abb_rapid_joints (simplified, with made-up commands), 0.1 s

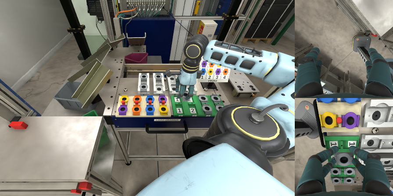R joints 84 111 -82 127 93 -90 58, 302 -443 90, 1 0 -100, 75 -67 1, 24, tips 19 -20 131, 19 20 131, -19 28 133, -19 -28 133. L joints 7 145 2 69 -39 115 -102, 327 464 448, 0 0 -100, 0 -100 0, 112, tips 19 66 131, 19 -66 131, -19 -66 131, -19 66 131. Torso joints 706. Base. Head -42 48. Camera 110 -53 505, 50 -45 -74, -67 -74 0
T_ROB_R: MoveAbsJ [84.2,110.8,-82.1,127.3,92.9,-90.2,58.5], v10, fine, tool0;
T_ROB_R: g_MoveTo 23.5;
T_ROB_R: Set_thumb [18.6,-19.6,131.0];
T_ROB_R: Set_index [18.6,20.1,131.0];
T_ROB_R: Set_middle [-18.6,28.2,132.9];
T_ROB_R: Set_ring [-18.6,-27.9,133.0];
T_ROB_L: MoveAbsJ [7.4,144.8,1.5,69.2,-38.7,115.1,-101.7], v10, fine, tool0;
T_ROB_L: g_MoveTo 111.7;
T_ROB_L: Set_thumb [18.6,66.1,131.1];
T_ROB_L: Set_index [18.6,-66.1,131.0];
T_ROB_L: Set_middle [-18.6,-66.1,131.0];
T_ROB_L: Set_ring [-18.6,66.1,131.0];
Set_torso [706.2];
Set_base [0.0,0.0,0.0];
Set_head [-41.9,48.1];

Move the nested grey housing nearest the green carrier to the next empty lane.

T_ROB_R: MoveAbsJ [83.6,122.5,-84.1,134.1,93.0,-88.1,53.5], v500, fine, tool0;
T_ROB_R: g_MoveTo 23.8;
T_ROB_R: Set_thumb [18.6,-19.8,131.1];
T_ROB_R: Set_index [18.6,19.6,131.6];
T_ROB_R: Set_middle [-18.6,2.2,124.9];
T_ROB_R: Set_ring [-18.6,-2.9,125.0];
T_ROB_L: MoveAbsJ [7.3,144.8,1.6,69.2,-38.7,115.0,-101.7], v10, fine, tool0;
Set_head [-41.8,48.0];
